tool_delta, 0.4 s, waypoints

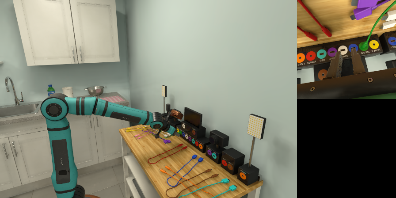R 180 547 1026, 64 65 41, -53 -1 85, 22. Camera 1482, -1 27 96, 100 3 0

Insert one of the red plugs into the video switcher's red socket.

R529462509499501499500
